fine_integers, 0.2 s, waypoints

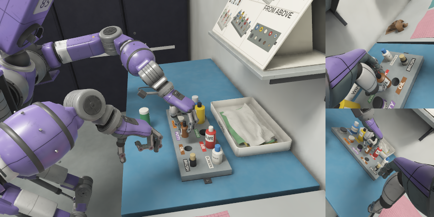R 459 -267 162, 0 -1 -100, 94 34 0, 80, tips 15 -1 124, 24 94 125, 6 94 125, -10 41 66. L 618 -105 104, 8 -6 -99, -83 55 -10, 20, tips 15 -28 124, 25 -64 126, 7 -62 126, -10 -43 55. Base. Camera 501 -762 597, 6 85 -52, 99 -12 -8
45883,-26745,16207,18081,25630,-87,7979,1490,-71,12430,2415,9436,12519,589,9380,12510,-978,4070,6572,61846,-10487,10429,-14659,27267,-1446,1957,1467,-2831,12445,2452,-6388,12580,667,-6190,12560,-993,-4303,5543,0,0,0

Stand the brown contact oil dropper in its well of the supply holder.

45898,-26744,16269,18045,25629,-67,7974,1496,-62,12432,2411,9399,12540,584,9398,12511,-978,4061,6523,62168,-12015,9630,-14601,27282,-1545,509,1751,-4233,12044,2258,-5490,12283,634,-5594,12342,-989,-4237,5589,5,-1,0
